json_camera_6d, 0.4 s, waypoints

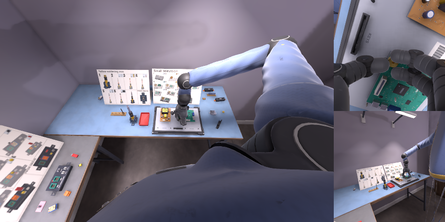R 103 73 868, 0 59 81, -34 -76 55, 1, tips 0 -11 158, 15 11 161, -15 14 160. Base. Head -22 54. Camera 1577, 0 -58 -81
{"arm": {"position": [0.103, 0.073, 0.868], "rotation": [-0.941, 0.275, -0.199, -0.339, -0.760, 0.554], "gripper": 0.001, "thumb": [0.000, -0.011, 0.158], "index": [0.015, 0.011, 0.161], "middle": [-0.015, 0.014, 0.160]}, "base": [0.000, 0.000, 0.000], "head": [-0.384, 0.944]}

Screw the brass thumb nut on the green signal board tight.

{"arm": {"position": [0.105, 0.072, 0.869], "rotation": [-0.467, 0.715, -0.521, -0.884, -0.374, 0.281], "gripper": 0.012, "thumb": [0.000, -0.017, 0.158], "index": [0.015, 0.016, 0.161], "middle": [-0.015, 0.019, 0.160]}, "base": [0.000, 0.000, 0.000], "head": [-0.375, 0.942]}
